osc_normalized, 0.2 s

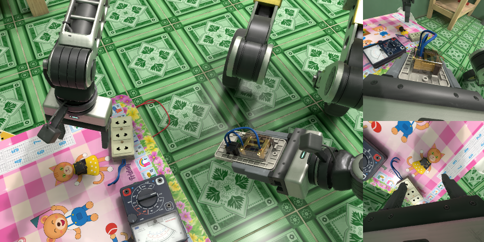R 518 -387 404, 6 -13 -99, 18 -97 14, 81. L 461 -63 445, -16 -89 -43, -98 18 -1, 70. Camera 802 -75 1022, -52 -18 -83, -34 94 0

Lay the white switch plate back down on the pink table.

[-0.145, 0.091, 0.226, 0.070, -0.073, -0.063, -0.69, 0.000, 0.000, 0.000, 0.000, 0.000, 0.000, -0.19]
